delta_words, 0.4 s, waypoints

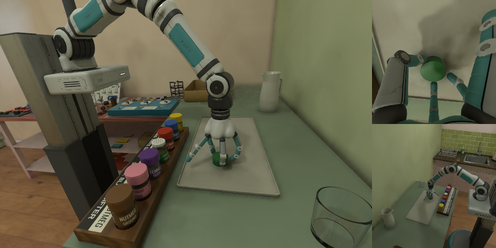R 92 355 511, 0 100 0, 53 0 -85, 63, tips 0 -39 146, 113 -36 129, 23 32 146, -23 32 147, -113 -37 129. Base. Camera 390, -4 40 92, 100 9 0

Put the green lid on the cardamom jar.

R down 5 tipaway 0 close 27t500529488i494502505m484477491r516478490l506502505 B500500500
